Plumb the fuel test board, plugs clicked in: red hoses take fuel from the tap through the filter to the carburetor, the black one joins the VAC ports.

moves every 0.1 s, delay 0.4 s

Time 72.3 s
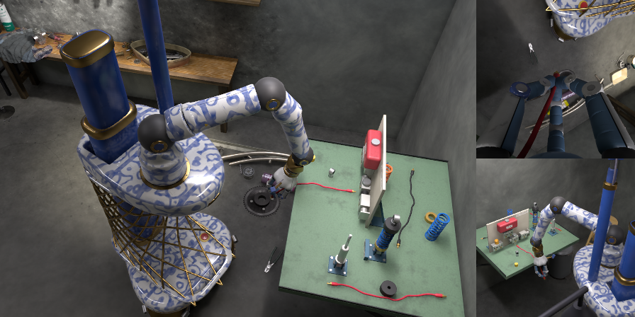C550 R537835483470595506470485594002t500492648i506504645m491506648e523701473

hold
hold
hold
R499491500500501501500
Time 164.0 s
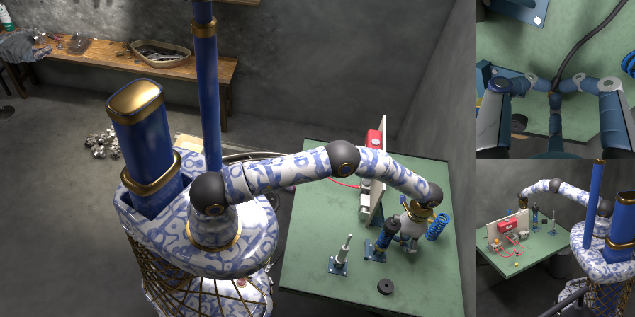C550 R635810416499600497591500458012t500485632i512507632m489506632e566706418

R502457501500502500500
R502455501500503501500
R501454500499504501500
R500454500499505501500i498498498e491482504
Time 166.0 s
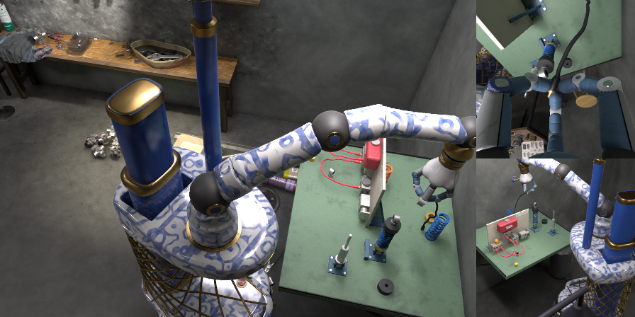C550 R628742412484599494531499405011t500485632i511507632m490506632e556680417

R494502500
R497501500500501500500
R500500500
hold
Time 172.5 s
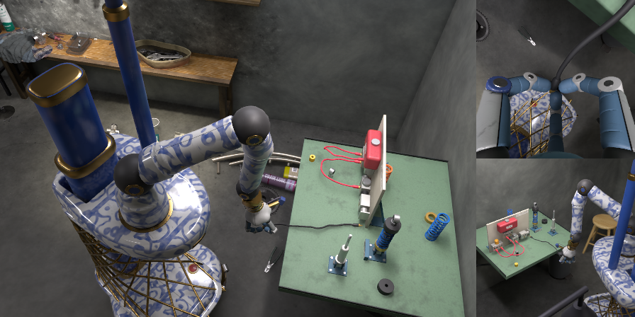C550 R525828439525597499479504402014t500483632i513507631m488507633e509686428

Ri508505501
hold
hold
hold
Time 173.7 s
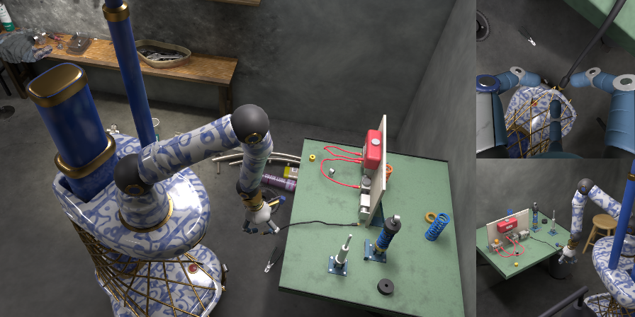C550 R525825439524597499479504402045t500469633i526515633m473515633e507683429

R499468500500501507500
R499475501500501506500
R500488501
hold
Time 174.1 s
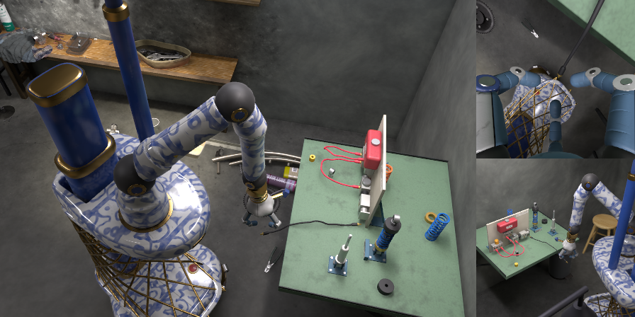C550 R524813439515599499479503402045t500469633i526515633m473515633e500673434

hold
hold
hold
Rt500494505i505503505m495503505
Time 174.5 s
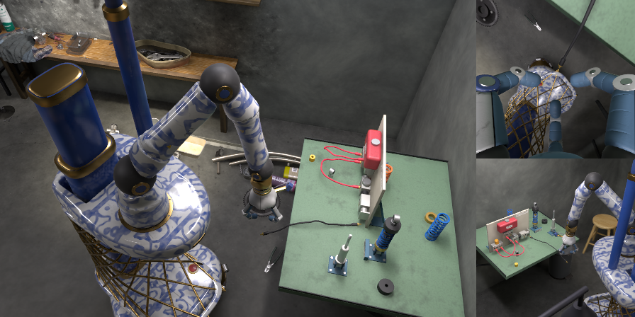C550 R523805439508600500478502402045t500469633i526515633m473515633e491666442

Rt500483511i519511513m481511513
Rt500464515i530518515m470518515
Rt500459510i535520510m465520509
Rt500467503
Rt500481498i517510498m483510498
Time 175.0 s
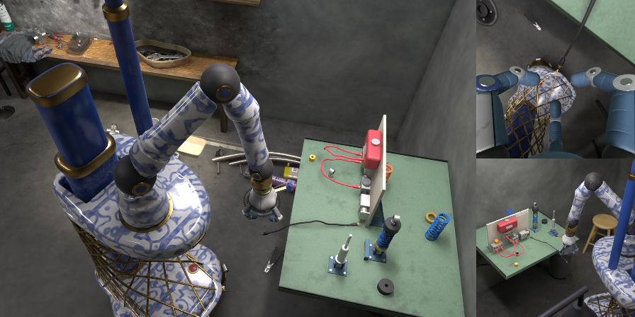C550 R523806439508600499478501402051t500466635i529516635m471516636e491666443

hold
hold
hold
R500500499500495501500t500505500i498499500m502499500
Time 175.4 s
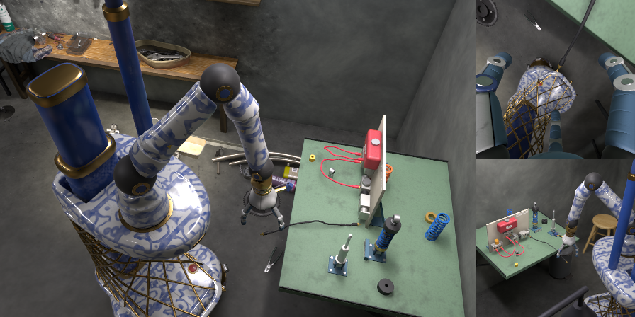C550 R523806439508600499478501402135t500423648i565537648m435537648e491666443

R500500499500489502500t500514500i492496500m507496500
R501501499499480503500i489494500m510494500
R501501499499473504500t500510500i490494500m509494500
R501501499499470505500t500506500i491494500m509495500
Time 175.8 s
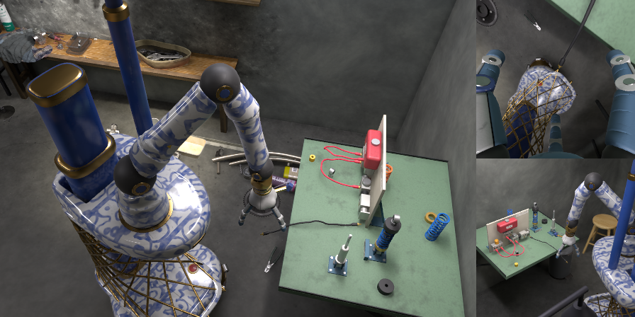C550 R523806439508600499479501402142t500418646i571541646m429541647e491666443

R501501498499469505500t500504500i490494500m509495500
R501501498499468505500t500504500i490494500m509495500
R502501498500468505500t500505500i490494500m509495500
R502501498501468506500t500507500i490494500m509495500
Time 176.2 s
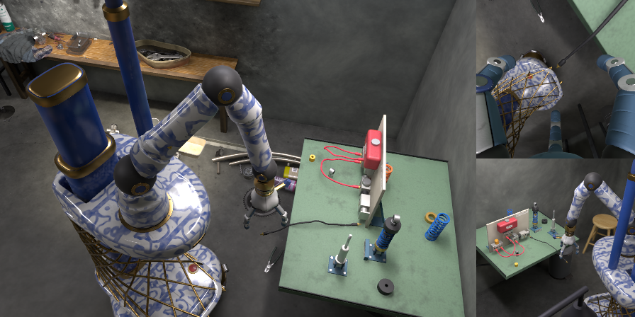C550 R524806439503600500517500401119t500433647i558534647m441534647e492667441

R502501499501468506500t500508500i490494500m510495500
R501501499502468505500t500508500i490494500m510494500
R501502498502469505500t500508500i490494500m510494500e508505486
R502502498502469506500t500508500i489494500m510494500
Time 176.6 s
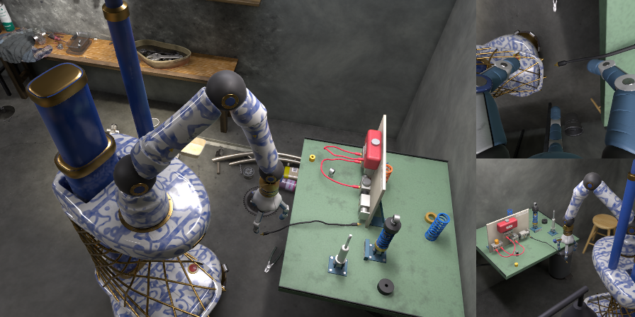C550 R524807438495600500561503420098t500440647i546527647m451528647e495669438

R502501499503469506500t500508500i489494500m510494500
R502501500504469506500t500510500i489494500m511494500
R502502499504469506500t500512500i495497500m510494500
R502502499504469506500t500512500i496498500m505497500
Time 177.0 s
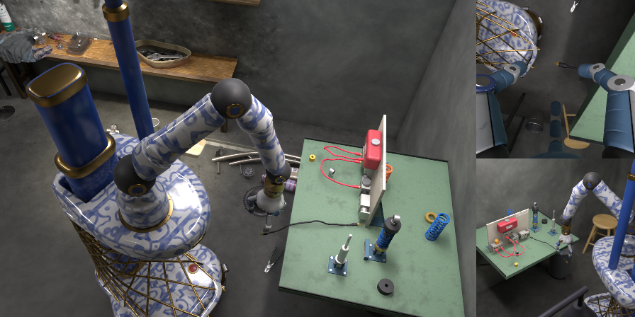C550 R525807438488599499590511458073t500450647i535520647m463522647e498671433

R501502499505469506500t500513500m504498500
R502503499505470506500t500503499i494497498m506497498
R502503499505470506500t500510497i485491494m516491494
R502503499506469506500t500503500i500499500m500499500
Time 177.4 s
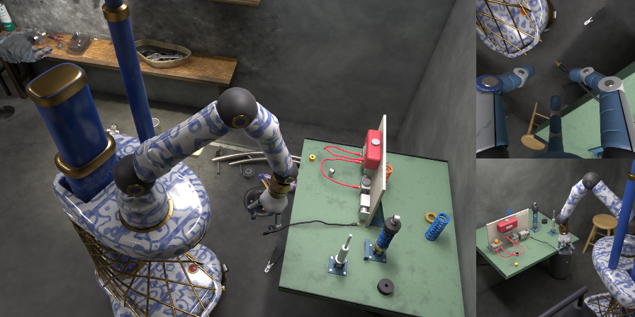C550 R525808438481598498598519498051t500461647i526515647m473516647e501673429

R502502499507469507500t500508498i494496498m506496498
R502503499507470507500t500499502i508505503m492504503
R503504500507470507500t500499501
R503504501507470507500i506504502
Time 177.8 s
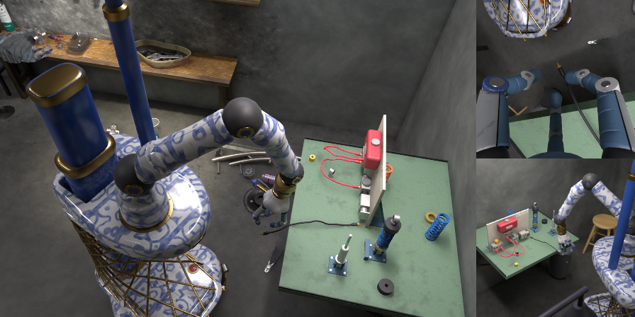C550 R526809437474597495584525549028t500473645i517509644m484510644e504678424

R503504500508470508500
R502505500508471508500m499501500
R502506500508471508500
R503507500509471508500
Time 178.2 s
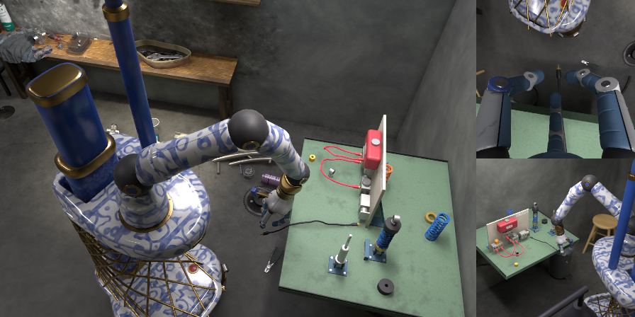C550 R527810437468595493555525580037t500472647i523513646m477513646e507682420

R503509500509471508500
R503513500509472508500
R503515501509475508500
R502517500507482506500
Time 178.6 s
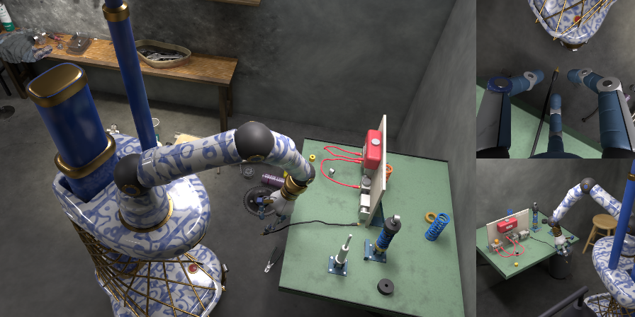C550 R528813437461592489507515599040t500472647i524514647m476514647e511690416

R501516500504490503500
R500510500501495501500
R500503500
hold
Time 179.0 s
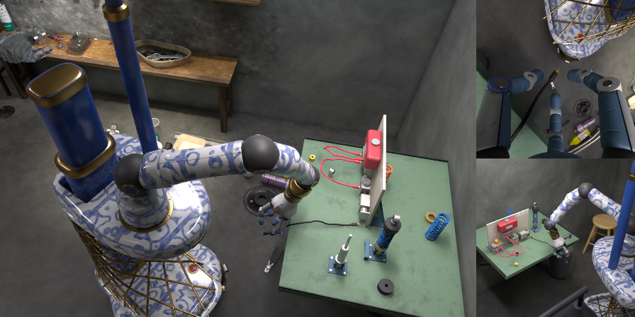C550 R529819437457589486471501596040t500472647i524514647m476514647e515700414

hold
hold
R501505500500501500500t500503500i498499500m503499500
R502510500500501501500t500503499i496498499m504498499
R502512501499501502500t500511496i486492494m514492494
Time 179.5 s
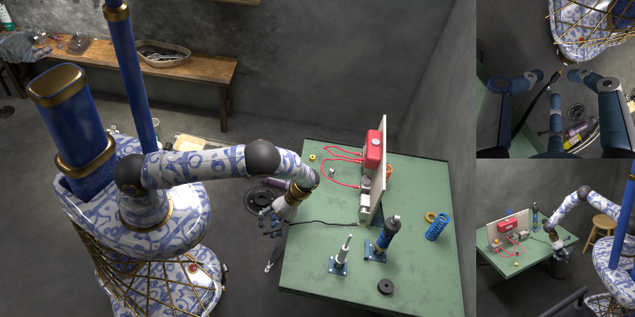C550 R529822437456589484467500594040t500472647i524514647m476514647e515703415

R502511501499501501500t500501500i499499500m501499500
R501507501t500508497i491494496m509494496
R500502500t500497502i505503503m495502503
Rt500503499i496498499m504498499
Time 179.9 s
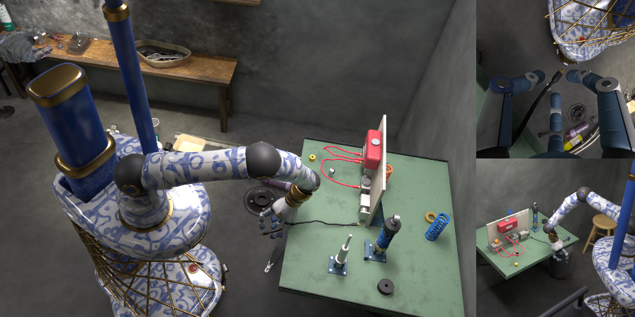C550 R529824437455588485468500595034t500475646i522513646m479513646e516705415

Rt500496502i505503503m495503503
Rt500500502i501501502m499501502
R499502499t500501502i499499502m501499502
R499503498t500504501
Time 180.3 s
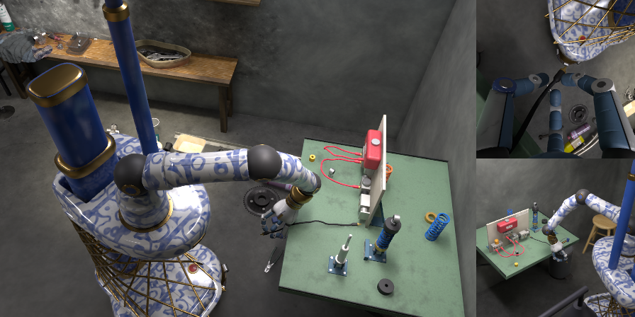C550 R530827437455588484468500595022t500480645i516509645m484509645e517709416

Rt500506500i495497500m505497500
R500501500500501499500t500506500i495497500m505497500
R500500500t500506500i495497500m505497500
R500500500500500500500t500506500i495497500m505497500
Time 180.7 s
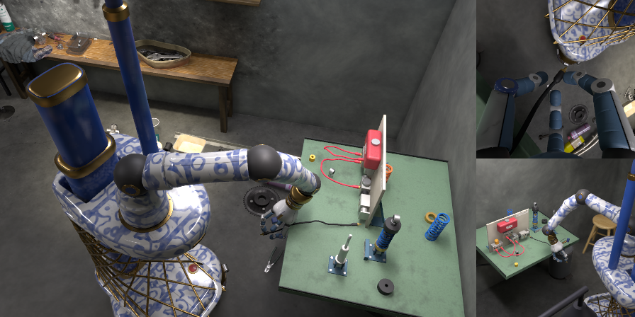C550 R530828437455588484468500595022t500480647i516509647m484509647e517709416

Rt500506500i495497500m505497500
Rt500506499i499499499m505497499
Rt500501499m506497500
Rm506497499
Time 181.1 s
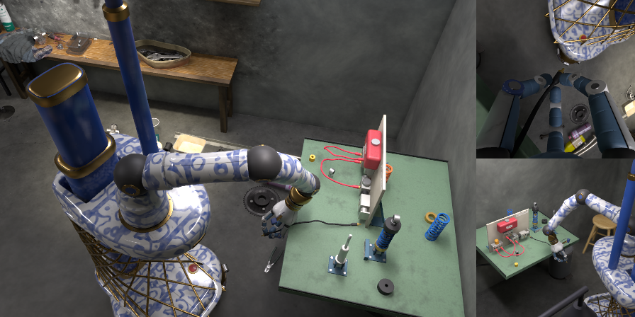C550 R530828437455588485469501595012t500486647i512507647m488506647e517709416

Rt500509496i490494495m509495495
Rt500518491i479488488m518490486
Rt500522488i475486483m523487481
hold
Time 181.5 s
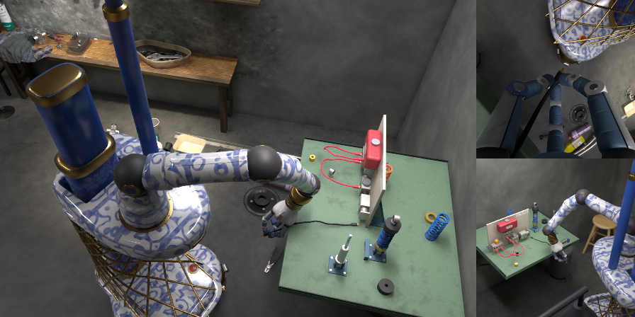C550 R530828437455588485469501595008t500488648i512507647m492505648e517709416

hold
hold
R499490500500501499500
R499478500499502498500
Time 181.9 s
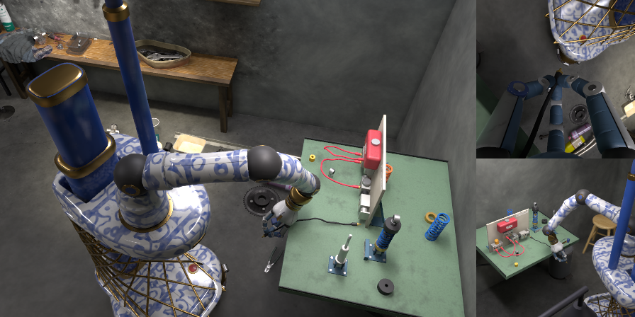C550 R530828437455588485469501595004t500491647i509506647m493506647e517709416

R499462500498506496500
R500449501497509493500
R500442501496513491500t500520488i476485482m524485481
R500440501496517489500t500523486i474484479m526483477
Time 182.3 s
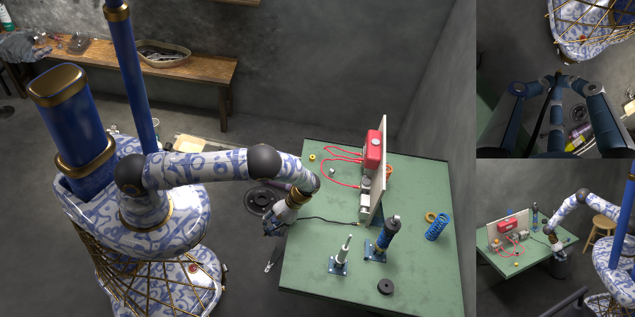C550 R529825437456588485470501595003t500491647i509506647m493506647e516708416

R501443501496520488500t500525484i471482476m529482474
R502444502496522488500t500522486i474484479m526483478
R502447502497523488500t500518489i478487484m521486483
R503449501498525487500t500514492i483490489m515489489
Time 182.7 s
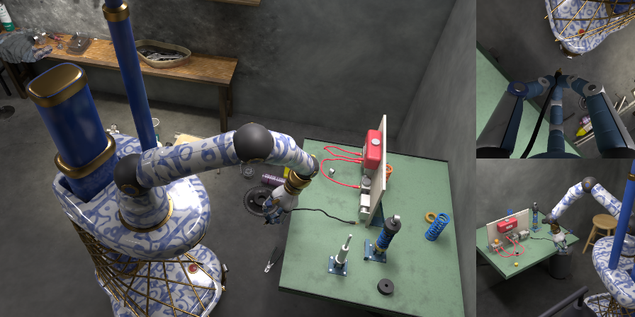C550 R530800437466593487489510599003t500491647i508506646m493506647e507681414

R503453502500526486500t500510495i488493493m510492493
R504457503501526487500t500507497i493496496m505494496
R505460504503527487500
R507464505505528486500
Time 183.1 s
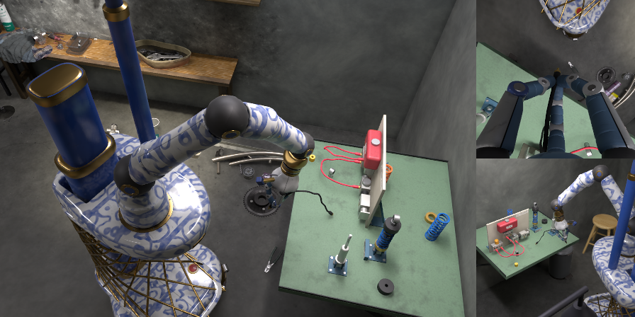C550 R531777438481598492526513596002t500491647i509505646m495506646e490661414

R509469506507528486500
R510473507508527487500
R511477508510527487500
R512481509511527487500
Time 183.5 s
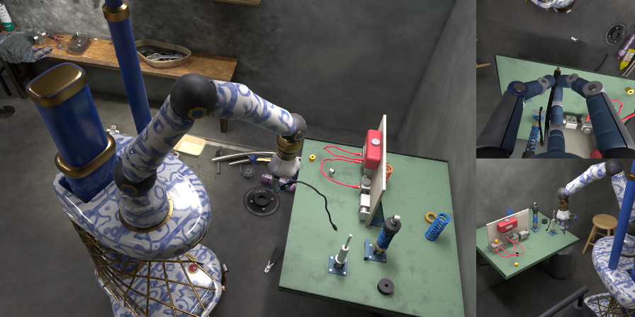C550 R534762440496600499559503581003t500490647i509506646m494506647e478651415

R512485510513527487500
R513488512514526487500
R514492512515525487500
R516495512516524488500
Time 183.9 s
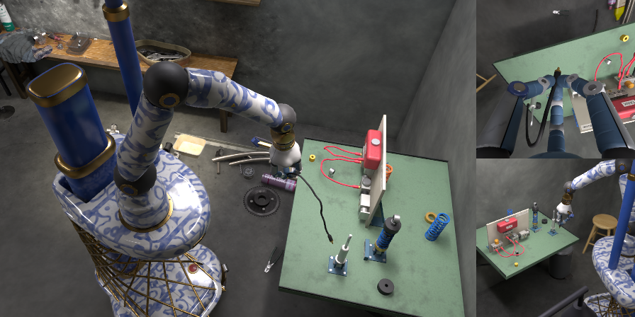C550 R539751443517598509585481549004t500490647i509506646m494506647e464644417

R517498512518523488500
R516502513518522488500
R517507512518522488500
R518511512518522488500
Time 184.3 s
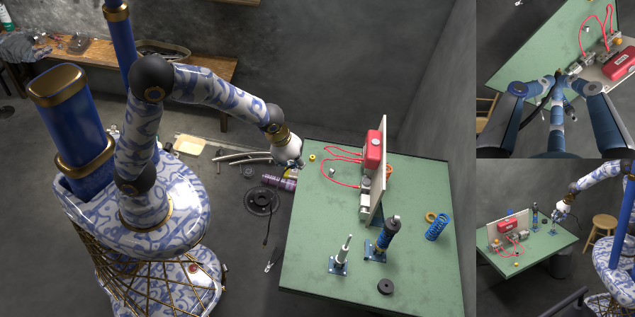C550 R546746448540590517591458507004t500490647i509506646m494506647e457642418

R520516511518521488500
R521521509517520488500
R521528507515519488500
R522534507513519488500
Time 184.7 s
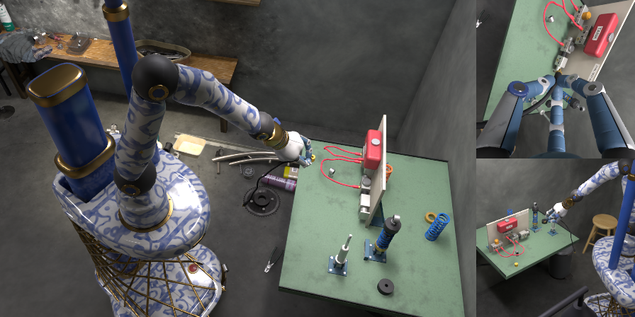C550 R554747453561576522578448465004t500490647i509506646m494506647e459642420

R523541505510519489500
R523546503508518489500
R523551501506517489500
R523555500504517490500
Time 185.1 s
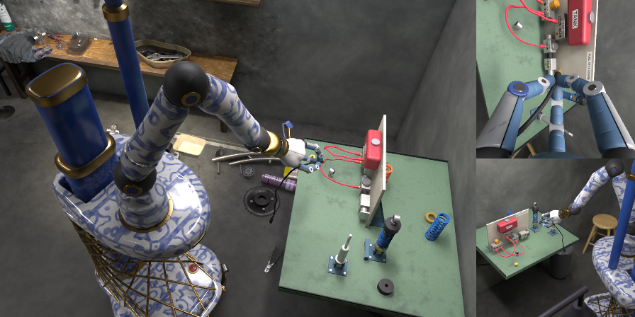C550 R563756456579559517552449431004t500490647i509506646m494506647e473649422

R524556499502517491500
R525556499501515492500
R526554499501513493500
R525548498501511494500
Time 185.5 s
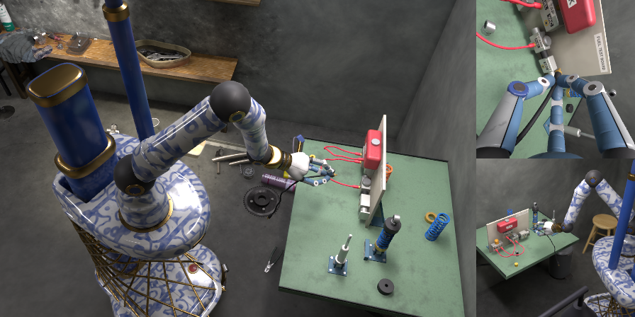C550 R575779456590544497520452414004t500490647i509506646m494506647e502675432

R519537498500507496500
R512524499500503498500
R506512500500501500500
hold
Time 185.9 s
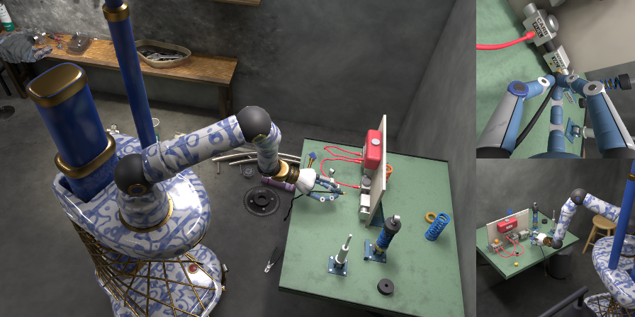C550 R586801454591534478496453412004t500490647i509506646m494506647e512704441

hold
hold
hold
hold
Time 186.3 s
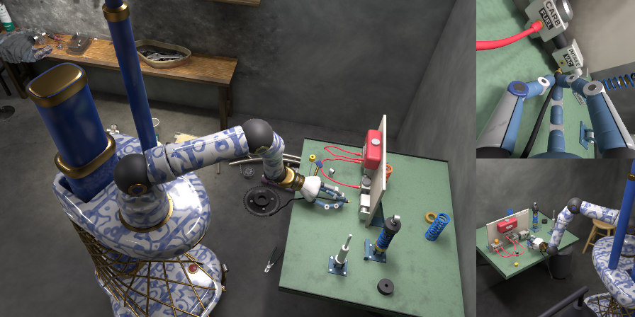C550 R590807453591532474492453412004t500490647i509506646m494506647e514712442

hold
hold
R505501498500501499500
R509501497500503499500
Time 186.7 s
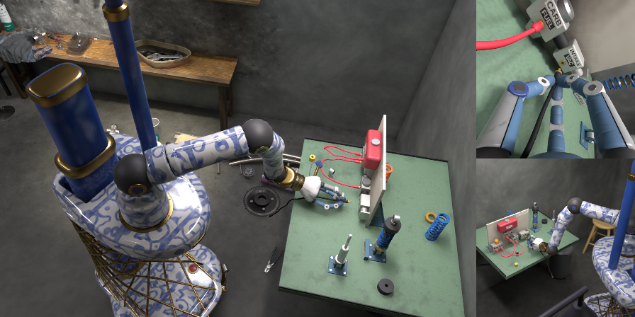C550 R589807453591533475492453412004t500490647i509506646m494506647e514712442

R511501496499503499500
R511501497499502499500
R507501498500501499500
hold
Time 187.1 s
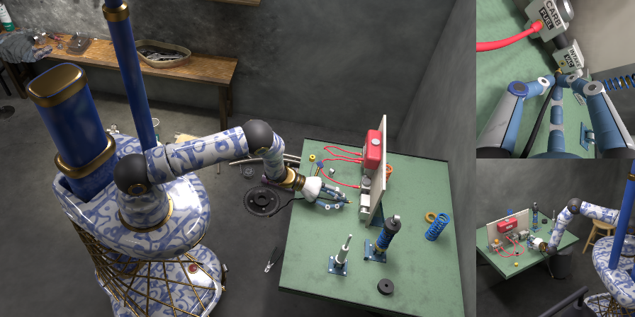C550 R591807453591532473490453412004t500490647i509506646m494506647e514713442

hold
hold
hold
hold
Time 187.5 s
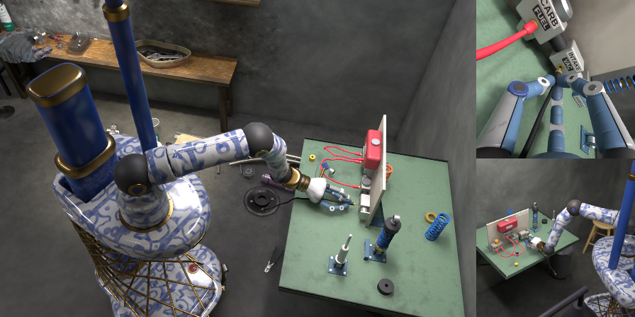C550 R594808452590531471488453413004t500490647i509506646m494506647e514715442

hold
hold
hold
R502500499
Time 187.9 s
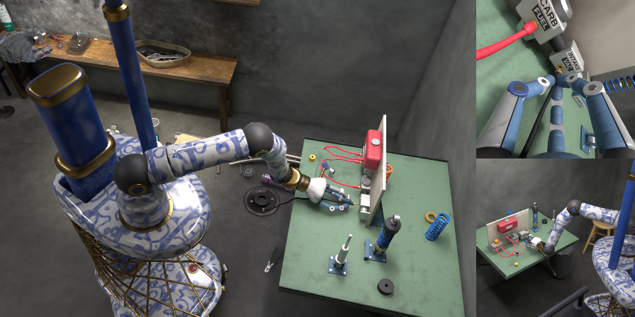C550 R594808452590531471488453413004t500490647i509506646m494506647e514715442

R504500498
R505500498
R505499499
R505499499
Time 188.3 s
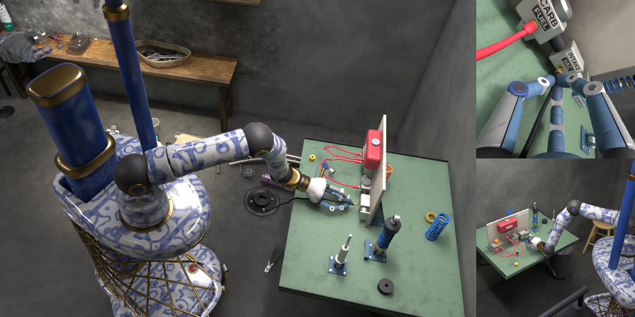C550 R594808452590531471488453413004t500490647i509506646m494506647e514715442

R506500498
R509500497
R511500496
R510499496
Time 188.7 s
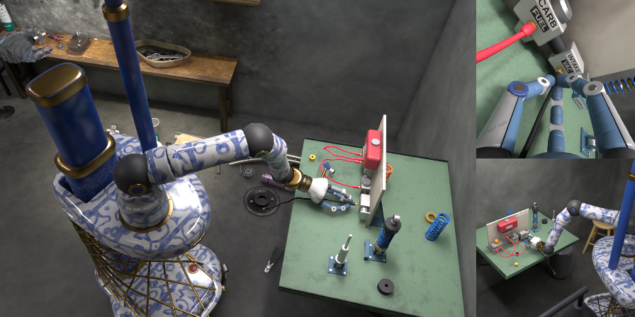C550 R596808451590531471488453413004t500490647i509506646m494506647e514716442

Ri492494496m508494495
Ri493495497m507494496
hold
hold
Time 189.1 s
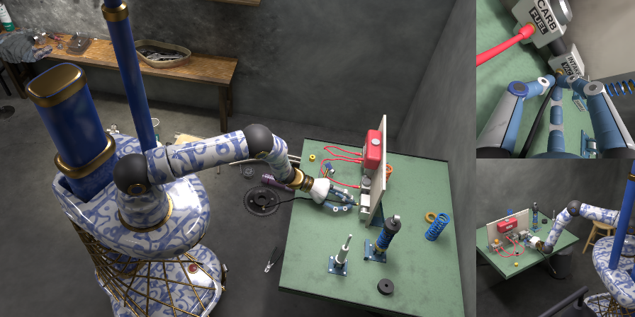C550 R598808451591531471488453413004t500490647i508506646m493506647e514716442

hold
R508500496
hold
R503500498
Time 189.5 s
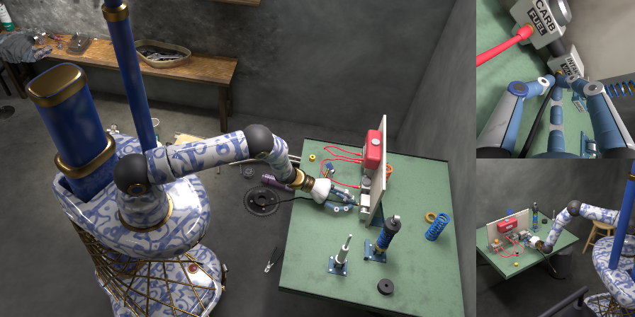C550 R598808451590531471488453413004t500490647i508506646m493506647e514716441

R498500501t500509496i491494496m509493495
R497500501t500507497i493495497m507494496
R498500501
hold
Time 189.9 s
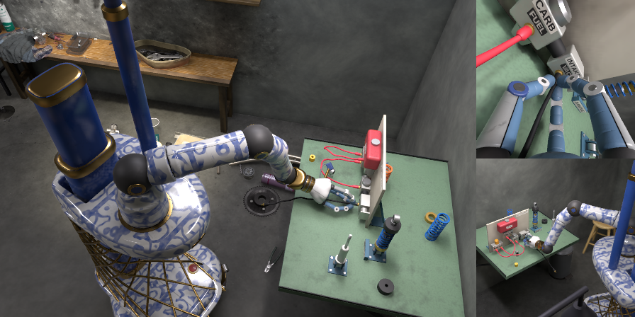C550 R598808451590531471488453413004t500490647i508506646m493506647e514716441

hold
hold
R499500500i494496497m506495496
R500500500t500501498i500499499m500498498
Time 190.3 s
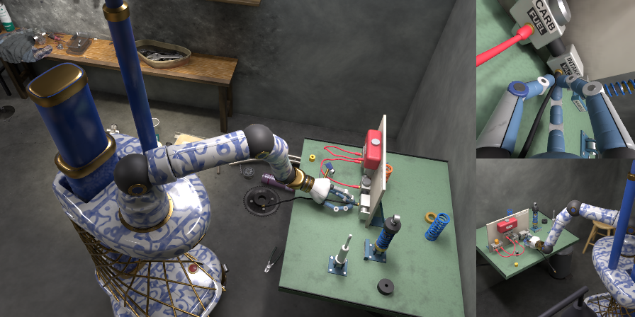C550 R598808451590531471488453413004t500490648i508506646m493506647e514716442

Rt500495499i505502500m494502499
Rt500493499i507503500m492503499
Rt500493499i508503500m491504500
Rt500496500m495503501
Ri502501500
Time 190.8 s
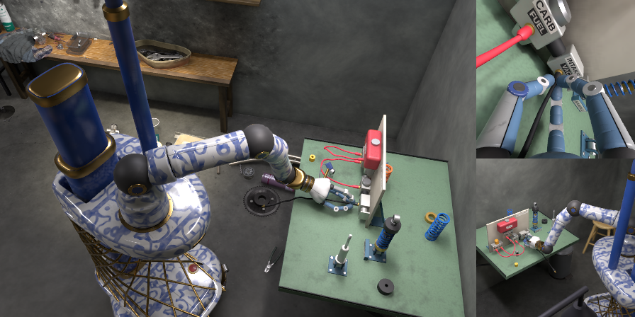C550 R598808451590531471488453413006t500488647i509506646m492506647e514716442

hold
R499498500t500497500i502502501m497501500
R495492501500500501500t500491500i507505501m493504500
R490484501499498504500t500490500i509505500m491505500
